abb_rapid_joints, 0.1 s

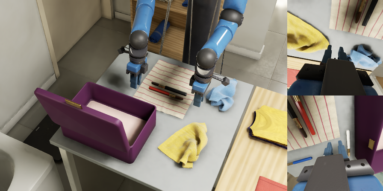R joints -23 10 86 -3 -87 -68, 498 -49 80, 16 0 -99, 99 3 16, 22. L joints 3 4 97 0 -98 -90, 475 239 103, 6 0 -100, -100 -6 -6, 25. Torso joints 774. Base. Camera 1448 541 1225, -58 -34 -74, -50 87 0
T_ROB_R: MoveAbsJ [-23.5,9.8,85.6,-3.4,-87.1,-68.3], vmax, fine, tool0;
T_ROB_R: g_MoveTo 21.8;
T_ROB_L: MoveAbsJ [3.5,4.2,97.2,0.3,-98.0,-90.1], vmax, fine, tool0;
T_ROB_L: g_MoveTo 24.7;
Set_torso [774.4];
Set_base [0.0,0.0,0.0];

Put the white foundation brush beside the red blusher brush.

T_ROB_R: MoveAbsJ [-18.6,10.9,83.7,-3.6,-83.4,-72.9], vmax, fine, tool0;
Set_base [0.1,0.1,0.0];
